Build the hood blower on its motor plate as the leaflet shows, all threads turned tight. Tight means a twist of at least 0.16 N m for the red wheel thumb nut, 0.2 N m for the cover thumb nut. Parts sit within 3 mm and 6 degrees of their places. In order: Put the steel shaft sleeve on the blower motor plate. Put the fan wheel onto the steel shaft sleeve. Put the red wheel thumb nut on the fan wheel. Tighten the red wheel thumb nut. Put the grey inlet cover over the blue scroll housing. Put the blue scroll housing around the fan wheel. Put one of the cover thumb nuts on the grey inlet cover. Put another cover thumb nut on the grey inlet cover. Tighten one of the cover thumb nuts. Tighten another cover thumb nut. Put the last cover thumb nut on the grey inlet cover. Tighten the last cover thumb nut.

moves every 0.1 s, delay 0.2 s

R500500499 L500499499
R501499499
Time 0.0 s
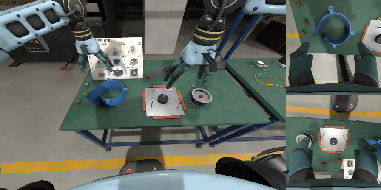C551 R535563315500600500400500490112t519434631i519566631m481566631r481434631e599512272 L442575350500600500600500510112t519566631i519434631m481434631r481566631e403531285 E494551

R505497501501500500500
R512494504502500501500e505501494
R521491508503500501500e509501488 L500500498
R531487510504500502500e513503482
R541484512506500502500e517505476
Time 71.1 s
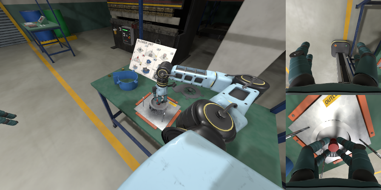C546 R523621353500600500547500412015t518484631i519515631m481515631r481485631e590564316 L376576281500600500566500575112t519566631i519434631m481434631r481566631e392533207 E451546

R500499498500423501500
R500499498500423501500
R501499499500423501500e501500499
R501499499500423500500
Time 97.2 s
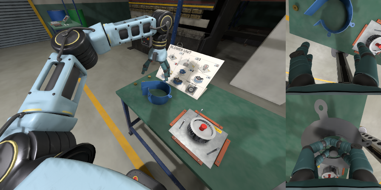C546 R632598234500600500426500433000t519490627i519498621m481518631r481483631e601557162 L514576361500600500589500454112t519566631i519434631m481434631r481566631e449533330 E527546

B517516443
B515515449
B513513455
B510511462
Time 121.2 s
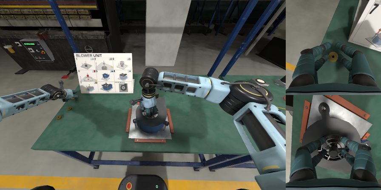C546 R503615328500600500459500591035t519475631i519526631m481527631r481474631e575561302 L364635375479576561595500532009t518512630i519487629m481481631r481518631e380559273 E500546

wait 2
R501489499 L504485498499503500500t500498499i500503499m500510497r500491497
R502478499 L509471496498506500500t500492496i500511495m500518493r500482493
R508468498500503500500 L524459490496510501500t500488494i500517491m500524489r500476489
R517466497500506500500 L542456484494515501500t500490496i500515493
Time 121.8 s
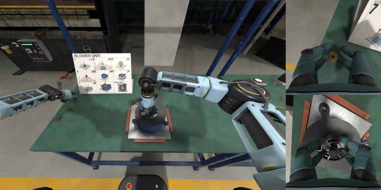C546 R503615328500600500459500591035t519475631i519526631m481527631r481474631e575561302 L364635375479577561595501532009t518512630i519488629m481481631r481518631e380559272 E500546

R534473497500510500500 L559460477493518501500t500497499i500506497m500520492r500480492
R552483497500514500500 L571466474492521501500t500503502i500496502m500510497r500490497
R566496497499516500500 L577474471492522501500t500507502i500492503m500505498r500495498
R572505497499518500500 L580479470493523500500t500506502i500492503
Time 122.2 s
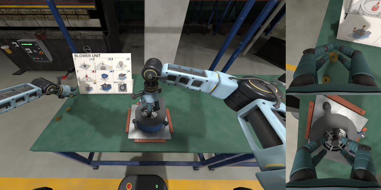C546 R507605328500600501464499593035t519475631i519526631m481527631r481474631e579556301 L374622371487580559598503518000t518506628i519495626m481482631r481517631e376555265 E500546

R575512496499518500500 L581483469493523500500t500502500i500498501m500509497r500491497
R575516496500518499500 L581484469494523499500t500494497i500509496m500518493r500482493
R576518496500518499500e548504456 L581485468495523499500t500488495i500517492m500524490r500476490e503491505
R576518496500518499500 L581485468495523499500t500490496i500515493
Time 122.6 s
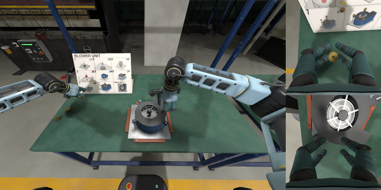C546 R528605327499600500482500598035t519475631i519526631m481527631r481474631e596557292 L399615362500584554600504494008t518512630i519488629m481481631r481518631e374554261 E500546

R574518496500518499500 L581486468496524499500i500510496
R570517495499517499500 L581487468496524498500t500501501i500501500m500515495r500485495
R558514496499515499500 L581487469497524498500t500507503i500491504m500505499r500495499
R544510497500511499500 L581487469498524497500i500491503
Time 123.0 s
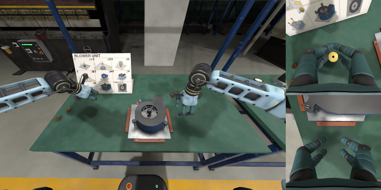C546 R555611327499600500504500600035t519475631i519526631m481527631r481474631e614559273 L428609351515587547594503466000t518507627i519495627m481482631r481518631e376550264 E500546

R527506498500507499500 L581487469498524497500e518486529
R514503499 L581486468499523497500t500497498i500504498m500514495r500486495e521485531
R505501499 L581486468500523496500t500490495i500514493m500522491r500478490e526483533
L581487468500523496500t500488495i500517492m500524489r500476489
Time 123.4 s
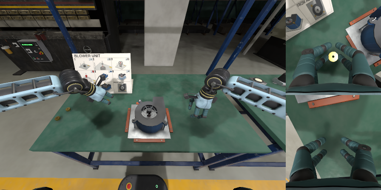C546 R568615326500600500516500599035t519475631i519526631m481527631r481474631e617560267 L451606343526587541584500445009t518513630i519488630m481481631r481519632e379548270 E500546

L581487468501524495500
L581487468501524495500t500497499i500505498m500520492r500481492
L581487468502523494500t500504502i500495502m500510497r500491497e542490535
L581487468503523494500t500507502i500491503m500505498r500495498e546491534
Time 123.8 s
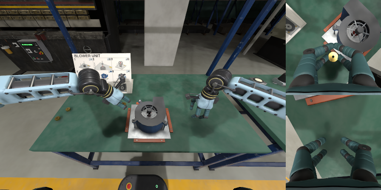C546 R570615326500600500517500599035t519475631i519526631m481527631r481474631e618560266 L480601331540586532565498424000t518506627i519495626m481482631r481517631e391542284 E500546

L581489467503523494500t500506502e549492532
L580494468504523493500t500502501i500498501m500509497r500491497
L575504470504521493500t500494498i500509496m500518493r500482493
L567514473504519493500t500489495i500517492m500524489r500476489
